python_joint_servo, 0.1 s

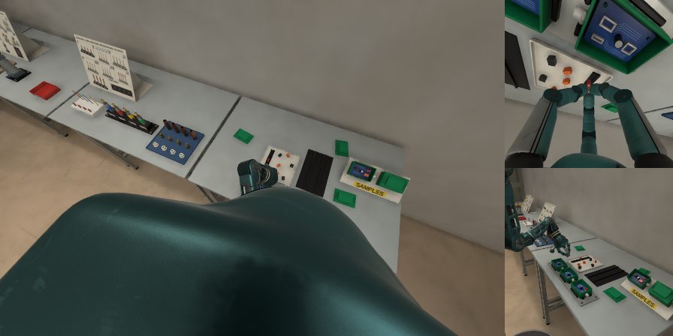R joints -33 -4 109 -42 -102 -57, 412 103 99, 44 11 -89, -1 99 12, 3, tips 0 -10 153, 9 5 153, -8 4 152. Torso joints 836. Base. Camera 85 26 859, 39 19 -90, 43 -90 0
arm.servo_j([-0.568, -0.067, 1.907, -0.727, -1.786, -1.000])
arm.gripper.move(0.003)
arm.move_thumb(0.000, -0.010, 0.153)
arm.move_index(0.009, 0.005, 0.153)
arm.move_middle(-0.008, 0.004, 0.152)
torso.move(0.836)
base.move(0.000, 0.000, 0.000)

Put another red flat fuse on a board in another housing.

arm.servo_j([-0.597, -0.068, 1.899, -0.793, -1.747, -1.253])
arm.gripper.move(0.000)
arm.move_thumb(0.001, -0.004, 0.150)
arm.move_index(0.002, -0.003, 0.149)
arm.move_middle(-0.006, 0.002, 0.151)
